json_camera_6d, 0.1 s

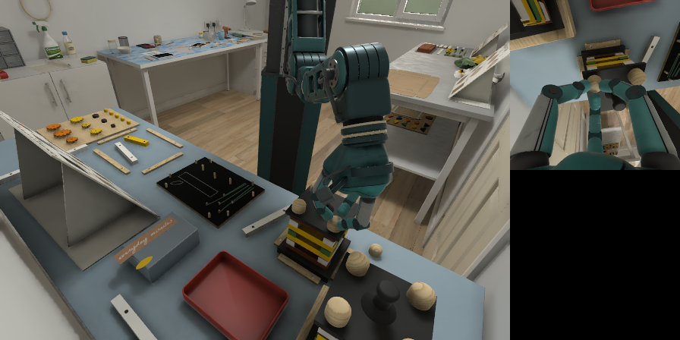R 149 80 469, -5 74 68, -26 -66 70, 15, tips 0 -16 153, 14 8 153, -14 8 152. Base. Camera 501, 3 -81 -58
{"arm": {"position": [0.149, 0.080, 0.469], "rotation": [-0.965, 0.141, -0.221, -0.258, -0.662, 0.704], "gripper": 0.015, "thumb": [0.000, -0.016, 0.153], "index": [0.014, 0.008, 0.153], "middle": [-0.014, 0.008, 0.152]}, "base": [0.000, 0.000, 0.000]}

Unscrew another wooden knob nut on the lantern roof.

{"arm": {"position": [0.148, 0.085, 0.472], "rotation": [-0.964, 0.143, -0.224, -0.262, -0.663, 0.701], "gripper": 0.016, "thumb": [0.000, -0.015, 0.152], "index": [0.013, 0.008, 0.153], "middle": [-0.013, 0.008, 0.152]}, "base": [0.000, 0.000, 0.000]}
